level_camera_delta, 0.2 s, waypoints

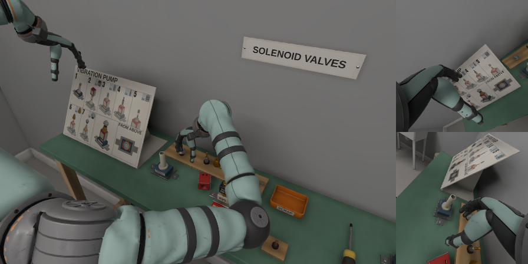R -34 507 588, -10 98 -16, -60 7 79, 58, tips 13 4 105, 20 75 105, 5 74 105. L -353 248 633, 0 100 0, -34 0 -94, 81, tips 13 10 103, 18 -89 104, 3 -90 105. Base. Camera 617, 1 58 81, 100 -1 0

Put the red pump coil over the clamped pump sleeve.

R513509496499483502500t500500500i500500500m500500500 L500500500500500500500
